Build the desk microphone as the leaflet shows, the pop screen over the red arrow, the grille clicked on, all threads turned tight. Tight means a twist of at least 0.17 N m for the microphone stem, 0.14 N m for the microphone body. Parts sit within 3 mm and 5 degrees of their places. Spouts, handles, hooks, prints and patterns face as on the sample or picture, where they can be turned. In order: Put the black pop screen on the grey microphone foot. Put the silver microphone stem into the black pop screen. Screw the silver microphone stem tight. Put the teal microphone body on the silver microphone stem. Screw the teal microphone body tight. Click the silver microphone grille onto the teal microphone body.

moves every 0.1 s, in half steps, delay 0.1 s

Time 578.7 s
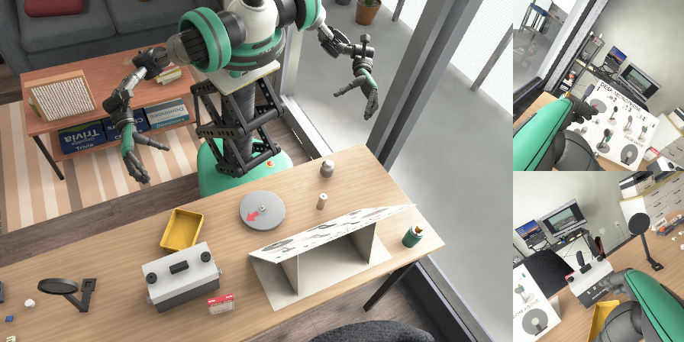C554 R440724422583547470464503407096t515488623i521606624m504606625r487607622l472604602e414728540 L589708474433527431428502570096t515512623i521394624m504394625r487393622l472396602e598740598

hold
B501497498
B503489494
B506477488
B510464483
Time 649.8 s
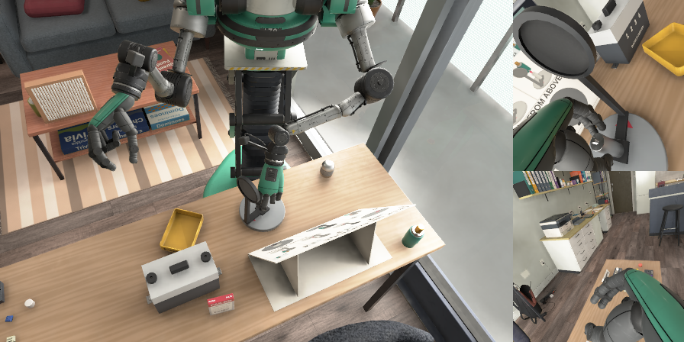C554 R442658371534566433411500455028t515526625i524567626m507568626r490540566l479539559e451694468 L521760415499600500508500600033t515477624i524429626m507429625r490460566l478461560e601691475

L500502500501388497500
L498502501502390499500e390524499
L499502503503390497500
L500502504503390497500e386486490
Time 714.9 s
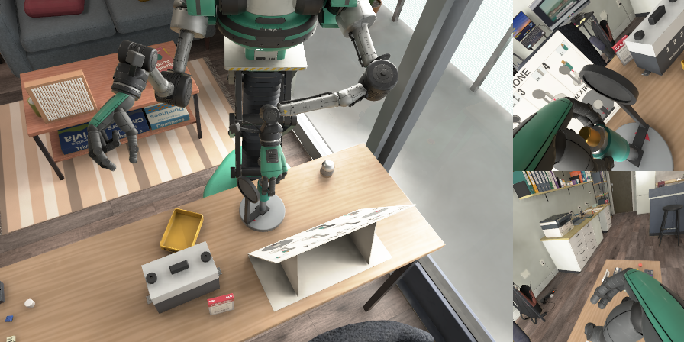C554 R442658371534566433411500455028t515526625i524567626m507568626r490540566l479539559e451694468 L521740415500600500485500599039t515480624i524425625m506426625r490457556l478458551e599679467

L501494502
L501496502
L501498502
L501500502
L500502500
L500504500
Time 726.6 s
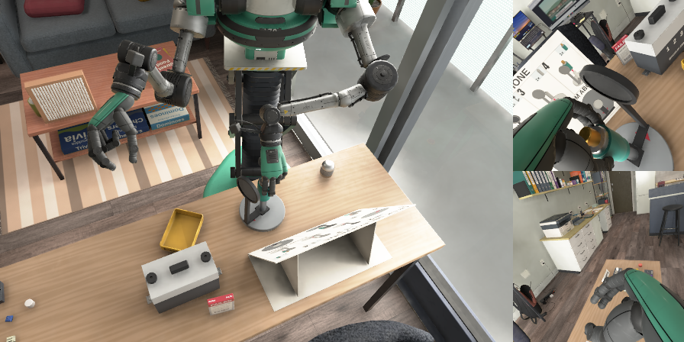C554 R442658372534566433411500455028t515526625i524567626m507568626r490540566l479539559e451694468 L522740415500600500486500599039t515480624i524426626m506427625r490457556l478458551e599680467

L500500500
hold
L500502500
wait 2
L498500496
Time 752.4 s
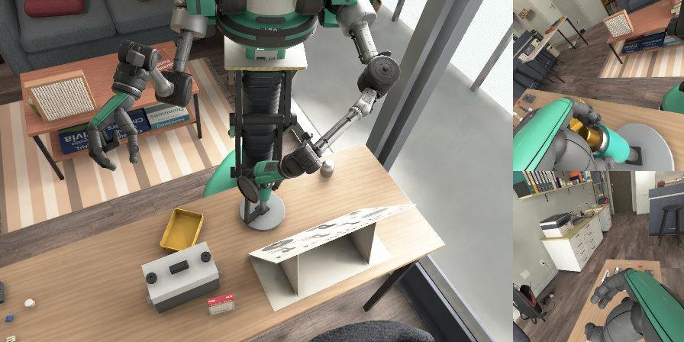C554 R442658371534566433411500455028t515526625i524567626m507568626r490540566l479539559e451694468 L521741415499600500592500461039t515480624i524426625m506426625r490458556l478458551e597674464

L498500501500582500500t499489498r500499500
L498500501500538500500
hold
hold
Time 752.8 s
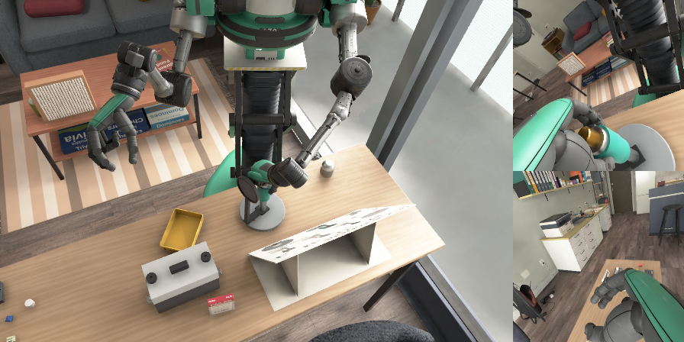C554 R442658371534566433411500455028t515526625i524567626m507568626r490540566l479539559e451694468 L521741415499600501564501423039t516481624i524427625m506427625r490457556l478458551e577673460

L500500500497496499500t498490498i500505499m500504499
L498500501499486498500t500496500i500502500m500502500
L500500500499450498500t501500500i500499500m500499500e571506506
L502500499499410498500t501501500
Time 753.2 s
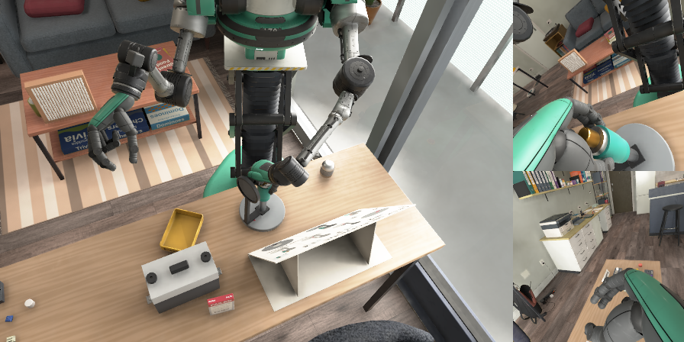C554 R442658371534566433411500455028t515526625i524567626m507568626r490540566l479539559e451694468 L521741415500600500570500428041t515482624i524427625m506427625r490457556l478458551e579673461

L504500500500388500500t501501500i500498500m500498500e630506529
L503496503501384502500t501502500i500498500m500497500
L502498504501396502500t500504500i500495500m500495500
L499500503498408501500i499495500m500494500r500502504l500500503e561472516
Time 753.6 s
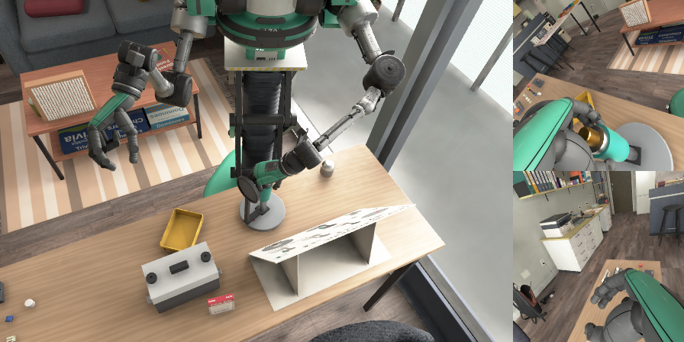C554 R442658371534566433411500455028t515526625i524567626m507568626r490540566l479539559e451694468 L521741415501600500600499495045t516484624i524424626m506424625r490457556l478458551e601674465

L498500501498418501500m500496500r500501504l501502505
L500498500500422500500r500501507l500501503e528484510
L501500502501422502500r500501505l501502504
L500498500500422500500r500501505
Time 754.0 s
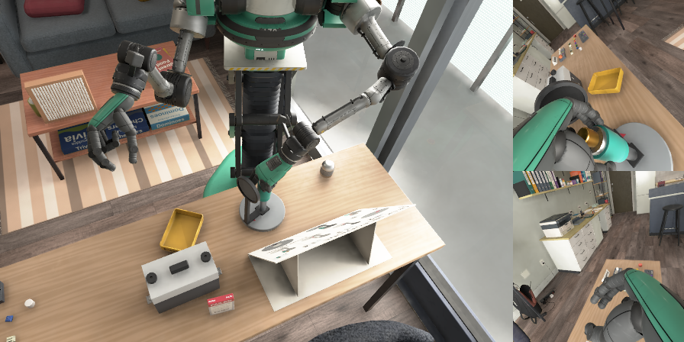C554 R442658371534566433411500455028t515526625i524567626m507568626r490540566l479539559e451694468 L521741415501600500587499550053t515487624i523419626m506419625r490459562l478460555e611669469

L500498500500414500500r500500502l501501503
L499498498500402500500r500500502l500500502
L499498498498392501500
L499498498499386498500e435542488
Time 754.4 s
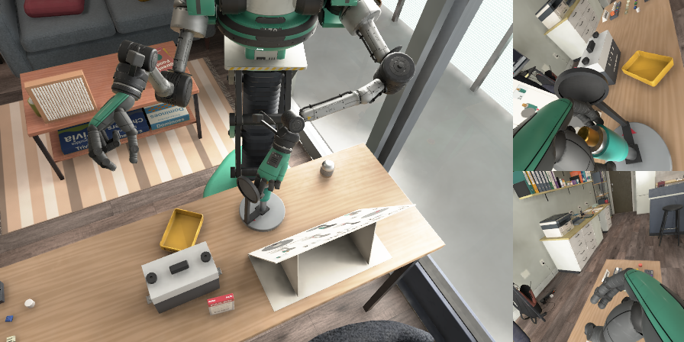C554 R442658371534566433411500455028t515526625i524567626m507568626r490540566l479539559e451694468 L521741415500600501541499591053t515487624i523419626m506419625r490460566l479461559e610675470

L499500498499382498500
L499500498501382497500e400536482
L500500500501382497500
L501500502501384497500
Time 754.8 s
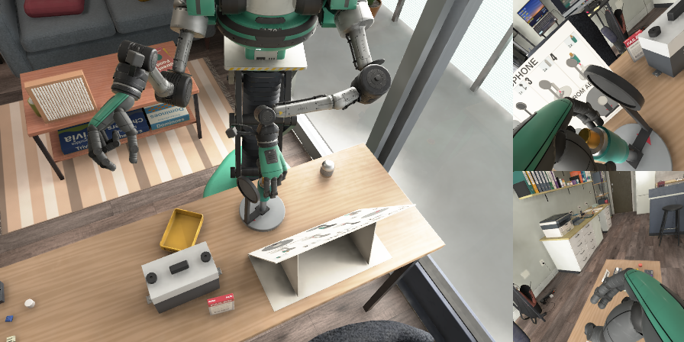C554 R442658371534566433411500455028t515526625i524567626m507568626r490540566l479539559e451694468 L521741415499600500462500593053t515487624i523419626m506419625r490460566l479461559e595684468

L500502504501414497500e416516500
L500502504503458497500
hold
hold
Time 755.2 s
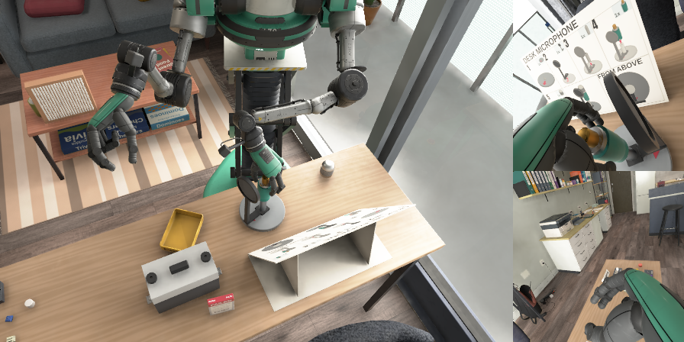C554 R442658371534566433411500455028t515526625i524567626m507568626r490540566l479539559e451694468 L521741415500600500423500564053t515487624i523419626m506419625r490460566l479461559e579687467

hold
hold
L498498501
hold
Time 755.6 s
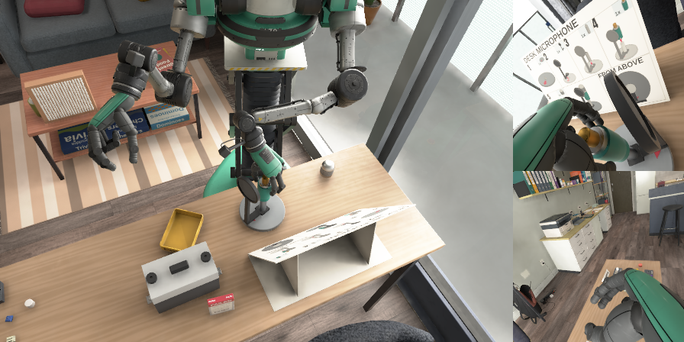C554 R442658371534566433411500455028t515526625i524567626m507568626r490540566l479539559e451694468 L521741415500600500423500564053t515487624i523419626m506419625r490460566l479461559e579687467

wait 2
Lt500496500i501504500m500504500
Lt500495500i501505500m500505500
Lt500495500i500505500m500505500
Lt500496500i500505500m500505500
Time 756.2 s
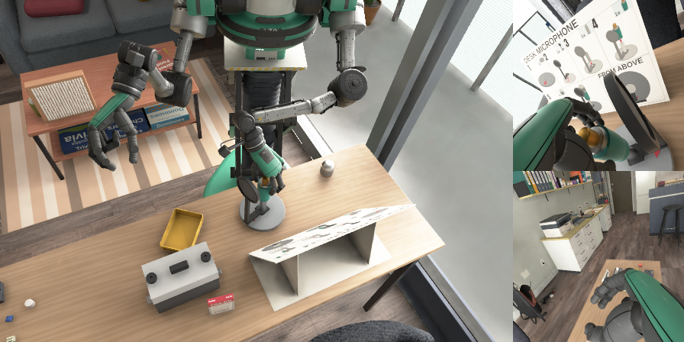C554 R442658371534566433411500455028t515526625i524567626m507568626r490540566l479539559e451694468 L521741415500600500423500564047t515485624i524422626m506422625r490460566l479461559e579687467

Lt500496500i500506500m500505500
Lt499500500i500501500m500501500
Lt500496499i499502499m500502499r500500499
Lt500492499i499504499m500503499r500500497l500500498
Lt501488498i499506499m500505498l501500497
Lr500500497
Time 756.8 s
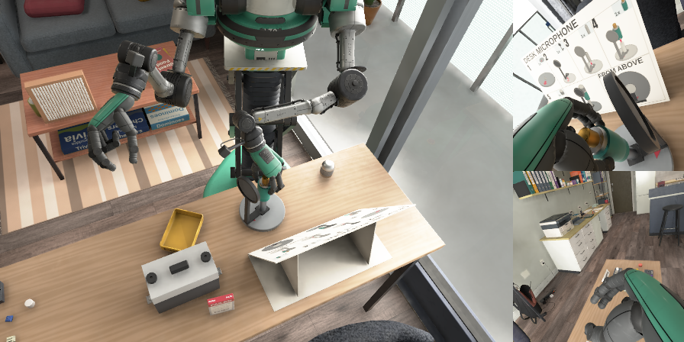C554 R442658371534566433411500455028t515526625i524567626m507568626r490540566l479539559e451694468 L521741415500600500423500564041t515481624i524426625m506425625r490460564l479461558e579687467

L500498500498514501500t501489498i499507499m500507498r500500497l501499497
L500498500499554503500
L500498500499594503500r500500497l500500498
L500498500498616501500m500506499r500500497l500500498e607468504
